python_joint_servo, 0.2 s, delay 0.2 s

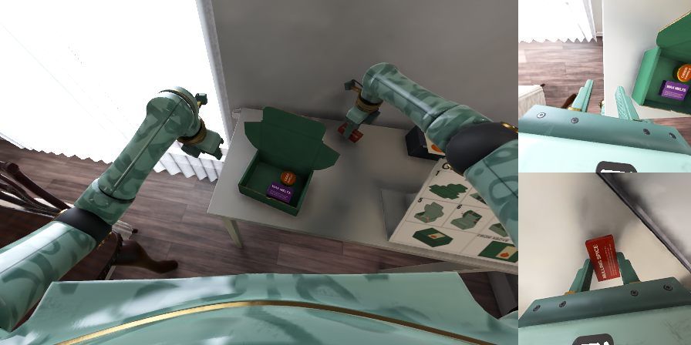R joints 71 30 -68 47 91 -92 2, 624 -343 50, 6 -5 -100, 64 -77 7, 43. L joints 40 21 -38 111 82 -134 70, 486 130 121, 24 -10 -97, -44 -90 -2, 41. Torso joints 295. Base. Camera 150 -2 583, 50 -1 -87, -2 -100 0
right.servo_j([1.245, 0.526, -1.179, 0.815, 1.589, -1.597, 0.038])
right.gripper.move(0.043)
left.servo_j([0.700, 0.367, -0.655, 1.932, 1.438, -2.335, 1.217])
left.gripper.move(0.041)
torso.move(0.295)
base.move(0.000, 0.000, 0.000)

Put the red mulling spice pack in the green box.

right.servo_j([1.255, 0.559, -1.175, 0.890, 1.614, -1.649, 0.094])
right.gripper.move(0.041)
left.servo_j([0.699, 0.367, -0.656, 1.934, 1.439, -2.336, 1.219])
